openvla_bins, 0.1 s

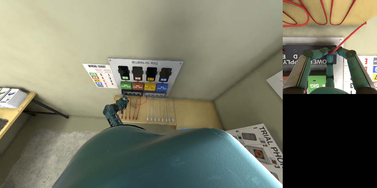R -162 24 876, 4 -54 84, -86 -45 -25, 5, tips 0 -12 151, 10 6 151, -7 4 148. Base. Head -30 57. Camera 855, 0 -54 -84

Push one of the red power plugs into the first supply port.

128 127 129 128 128 128 0 128 130 126 126 127 126 129 128 127 128 128 128 128 128
